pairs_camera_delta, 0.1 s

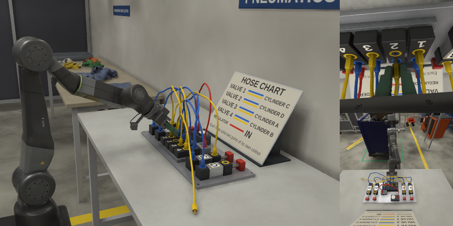R 17 71 1313, 65 59 47, -40 -26 88, 14. Base. Camera 551, 2 -95 -30

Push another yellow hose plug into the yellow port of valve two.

position x=+0 y=+4 z=+0 rotation rx=-0.1 ry=-0.1 rz=-0.3 grip=-13 | base forward=+0 left=+0 turn_left=+0.0
